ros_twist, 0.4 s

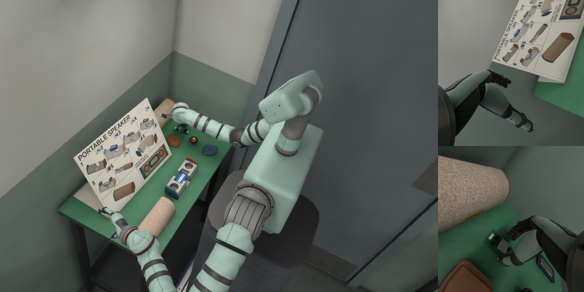R 514 -375 26, 0 0 -100, 15 -99 0, 43, tips 13 12 104, 18 67 105, 3 67 105. L 436 298 134, 61 8 -79, -73 45 -51, 81, tips 13 10 103, 18 -89 104, 3 -89 105. Base. Camera -11 800 1263, 18 -67 -72, -89 -43 18

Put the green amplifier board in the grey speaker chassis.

right_twist: {linear: {x: 0.000, y: 0.000, z: -0.024}, angular: {x: 0.00, y: 0.00, z: 0.00}}
right_gripper: {position: 0.009}
right_thumb: {thumb_x: 0.000, thumb_y: 0.022, thumb_z: -0.001}
right_index: {index_x: 0.000, index_y: -0.019, index_z: -0.001}
right_middle: {middle_x: 0.000, middle_y: -0.019, middle_z: -0.001}
left_twist: {linear: {x: 0.000, y: 0.000, z: 0.000}, angular: {x: 0.00, y: 0.00, z: 0.00}}
left_gripper: {position: 0.081}
left_thumb: {thumb_x: 0.000, thumb_y: 0.000, thumb_z: 0.000}
left_index: {index_x: 0.000, index_y: 0.000, index_z: 0.000}
left_middle: {middle_x: 0.000, middle_y: 0.000, middle_z: 0.000}
cmd_vel: {linear: {x: 0.000, y: 0.000}, angular: {z: 0.000}}
